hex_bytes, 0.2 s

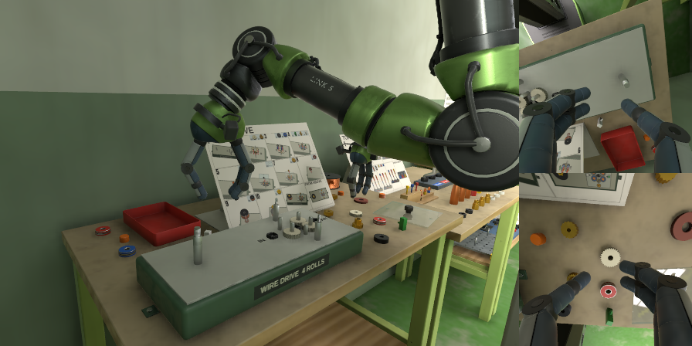R 304 278 934, -1 100 -1, 65 1 76, 37, tips 0 -28 146, 12 26 147, -12 26 147. L -68 168 545, 0 100 0, -96 0 -29, 39, tips 0 29 145, 12 -28 147, -12 -28 147. Base. Camera 360, 1 24 97, 100 -3 0

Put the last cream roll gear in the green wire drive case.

7F380189280D7F77C9B4A800800800800800800800800800800800800800800800AFB800800800800800800800800800800800800
